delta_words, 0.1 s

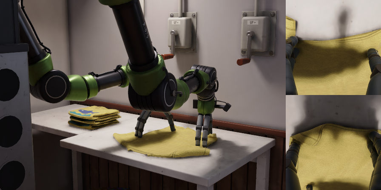R 216 414 1409, 0 100 0, -35 0 -94, 126, tips 0 -74 145, 12 72 146, -12 73 146. L 45 414 1502, 0 100 0, 88 0 48, 126, tips 0 75 145, 12 -73 147, -12 -73 146. Base. Camera 431, 0 18 98, 100 1 0

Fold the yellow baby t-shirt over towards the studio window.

R left 2 down 2 near 4 tipaway 0t500502501i500500500m500499500 L left 10 down 2 near 4 tipaway 0 close 1t500498501i500500500m500500500 B500500500
